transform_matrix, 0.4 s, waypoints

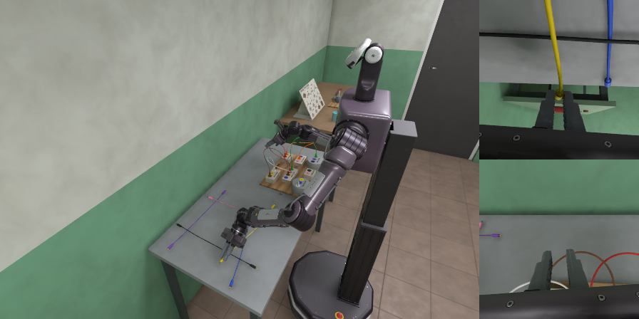R 529 -249 255, 73 0 -68, 0 -100 0, 19. L 490 456 55, 20 77 -61, -97 26 1, 11. Base. Camera 71 1093 1095, 37 -75 -56, -91 -42 -4
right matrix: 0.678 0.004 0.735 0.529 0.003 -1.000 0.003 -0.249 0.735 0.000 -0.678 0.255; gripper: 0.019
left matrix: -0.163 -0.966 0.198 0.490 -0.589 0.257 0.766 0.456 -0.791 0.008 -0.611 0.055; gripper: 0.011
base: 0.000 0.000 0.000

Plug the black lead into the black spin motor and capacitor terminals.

right matrix: 0.685 0.004 0.729 0.529 0.001 -1.000 0.004 -0.250 0.729 -0.002 -0.685 0.255
left matrix: -0.344 -0.833 0.434 0.529 -0.502 0.554 0.665 0.419 -0.794 0.011 -0.608 0.065; gripper: 0.006
base: -0.001 -0.001 -0.001
